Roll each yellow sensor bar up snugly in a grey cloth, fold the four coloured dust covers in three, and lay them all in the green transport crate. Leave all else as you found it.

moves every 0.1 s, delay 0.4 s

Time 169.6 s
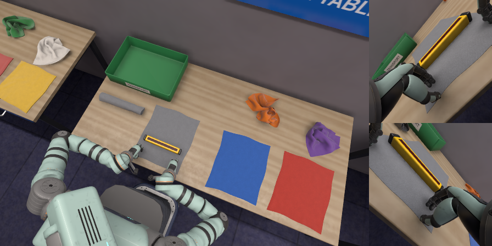C570 R484778286501600500539500592022t513522604i518557605m504556605e536746222 L438778306500600500461500408022t512478604i518443606m504444605e359730311

Li500500499
hold
Rt500500501
hold
Rm499501501 Li500500501
Rm499500500 Lm500499500
Rt500503500i500498500m500498500 Lt500498501m500503500
R500501500t500506500i500496500m500495500 L500501500t500495500i500505500m500505500
R501500501i500495500 L500501501i500506500
R501500502t501507500i500495500m500495500 L500501502t500493500i500506500m500505500
R501500502t501506500i500495500m500495500 L500501502i500506500m500505500
R501500502t501506500i500495500m500495500 L500501501t500495500i500507500m500505500
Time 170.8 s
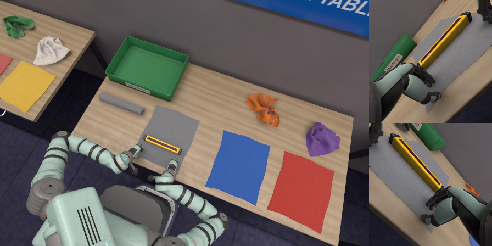C570 R484778286500600500539500592021t512523605i518557605m503557605e536746222 L438778306500600500461500408022t513478605i518443605m504444605e359730311

Rt500507499i500495500m500495500 L500501501t500494500i500507500m500505500
R501500501t500507499i500494500m500494500 L501501501t500493499i500508499m500505499
R501500501t500507500i500494500m500494500 L500502501t500494500i500508499m500505500
Ri500493500m500494500 L500501500t500494500i500508498m500505500
Rt500505499i500493498m500493499 Lt500496500i499502499m500505500
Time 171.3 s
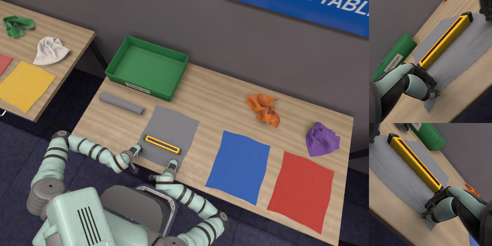C570 R485777287500600500539500592007t513530605i518550606m503549605e536746223 L438778306500600500461500408009t512472605i518450606m504451605e359730311

Ri500494498m500496498 Lt500499499i499502499m500506499
Rt501514496i499492497m501495497 Lt501490497i499508497m500503498
Rt502522493i498490496m501494496 Lt502483494i499512495m500504497
Rt502526491i498488495m501493497 Lt502477492i498515494m501505497
hold
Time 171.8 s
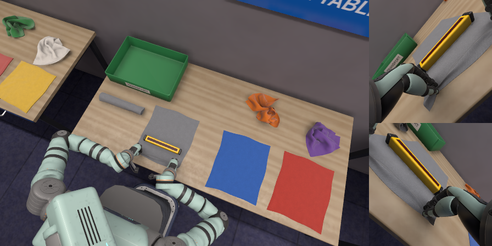C570 R485777288500600500539500592000t513534606i518545606m503544607e536746223 L439778307500600500461500408000t512467606i519456606m503457606e359729311

Lm501506497
Lt503478492
hold
hold
R500497500 L499498500
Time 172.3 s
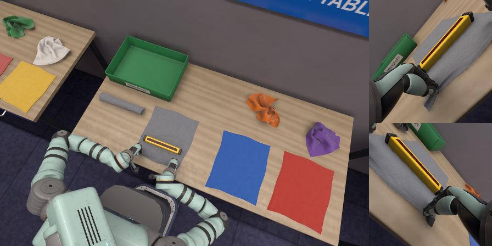C570 R485778288500600500539500592000t511536605i516540605m503541606e536746223 L439778307500600500461500408000t512467606i519459605m504458606e359729311

R501494501 L499495501
R502490503 L500491503
R502487504 L501487504500499501500
R502486505499500501500 L502486505499499501500
R503487507497500502500 L503487507498500501500
R503488508495500502500 L503488509496500502500
R504489509494500502500 L503489509494500503500
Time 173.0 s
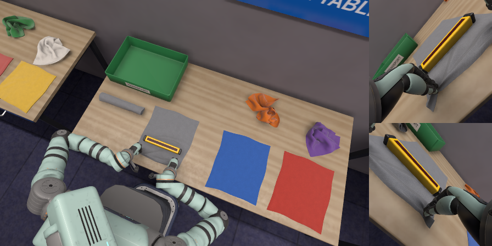C570 R486775289500600500539500592000t511535605i516540605m503541606e536746224 L439776308500600500461500408000t511466606i519459605m504458606e359728312

R504490510494500502500 L504490509494500503500
R504491510494501502500 L504491510494500502500
R505491510495500502500 L505491511494500502500
R505491511495500503500 L505491512495500502500
R505493512494500503500 L505493512495500502500
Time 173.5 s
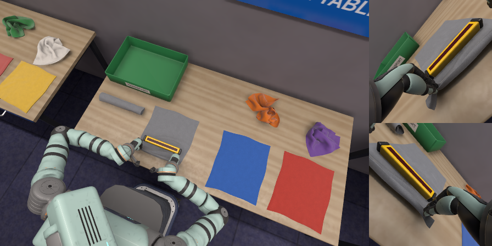C570 R488769293497600492539509592000t511535605i516540605m503541606e536743230 L441769313496600492462491408000t511466606i519459605m504458606e362722316

R505495512494500502500 L505495512494500503500
R505496512494500502500 L505496512494500503500
R505498512494500503500 L505498513494500502500
R505499513494500503500 L505500513493500502500
R505500513493500503500 L505500512493500503500
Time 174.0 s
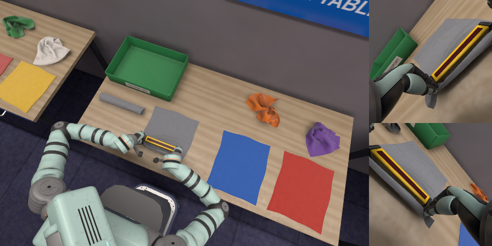C570 R490765299492598482538520590000t511536605i516540605m503541606e536739236 L443766319492598482462481409000t511466606i519459605m504458606e364718318

R506502512492500503500 L505502512493500503500
R505503511492500503500 L505503512492500503500
R505504511493500503500 L505504512492500503500
R505506511493500503500 L504505511493500503500
R503505508494500503500 L503505508494500503500
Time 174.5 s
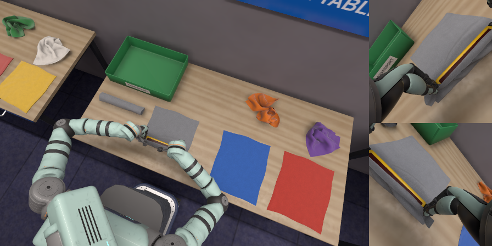C570 R493765306487594469537534587000t511536605i516540605m503541606e535735243 L446765325487594469464467413000t511466606i519459605m504458606e368716320

R502503505496500502500 L502504505495500502500
R501501502498500501500
L500499499
hold
hold
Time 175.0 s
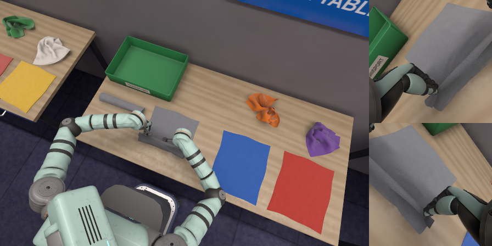C570 R496769312481587455534549580000t511536605i516540605m503541606e532732249 L449769332481587455466451420000t511466606i519459605m504458606e375716321

hold
hold
hold
R501499500
hold
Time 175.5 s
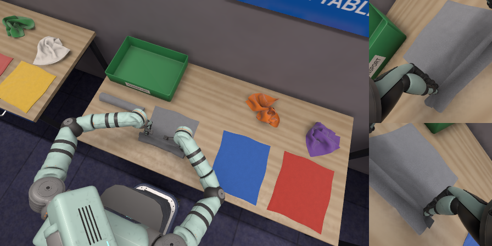C570 R496769313480586454533550580000t511536605i516540605m503541606e532732249 L449769332481587454467450420000t511466606i519459605m504458606e375716321

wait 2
R500499500499500500500 L500499501499500501500
R500500501498500500500 L501500502498500501500
R501501502498500501500 L502502503497500501500
R501502503497500501500 L502502505497500501500
R501502504497500501500 L502502504497500501500
